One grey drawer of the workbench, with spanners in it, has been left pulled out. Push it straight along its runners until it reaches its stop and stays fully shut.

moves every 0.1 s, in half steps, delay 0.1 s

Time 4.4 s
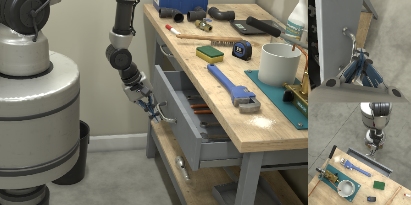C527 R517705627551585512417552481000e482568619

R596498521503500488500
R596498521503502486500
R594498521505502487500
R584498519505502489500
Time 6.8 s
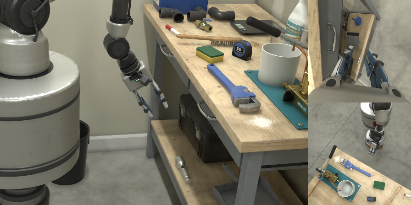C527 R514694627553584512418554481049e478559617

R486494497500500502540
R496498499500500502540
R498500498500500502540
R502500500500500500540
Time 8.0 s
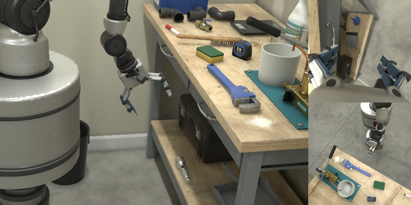C527 R511693626552585512417553481120e477557617

hold
hold
hold
hold
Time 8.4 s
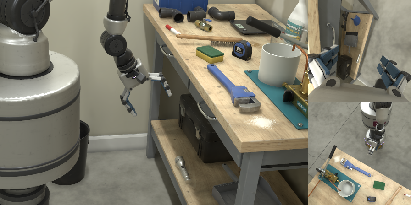C527 R511693626552585512417553481120e477557617

done
